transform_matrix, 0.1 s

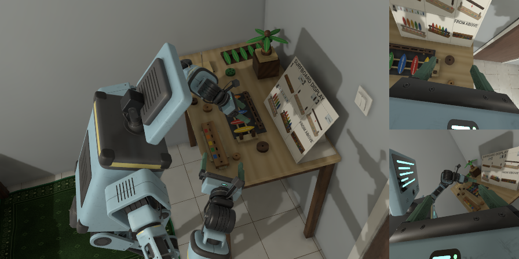R 361 -278 436, 33 94 -7, 86 -33 -39, 110. L 559 74 249, 66 -13 -74, -13 -99 5, 82. Base. Camera 191 -958 1379, 9 66 -74, 96 -25 -10
right matrix: 0.391 0.861 0.326 0.361 -0.067 -0.326 0.943 -0.278 0.918 -0.390 -0.069 0.436; gripper: 0.110
left matrix: 0.738 -0.133 0.662 0.559 -0.065 -0.990 -0.126 0.074 0.672 0.050 -0.739 0.249; gripper: 0.082
base: 0.000 0.000 0.000

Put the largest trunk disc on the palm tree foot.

right matrix: 0.393 0.860 0.325 0.361 -0.068 -0.326 0.943 -0.278 0.917 -0.393 -0.070 0.436
left matrix: 0.718 0.179 0.672 0.588 0.154 -0.983 0.097 0.060 0.678 0.034 -0.734 0.198
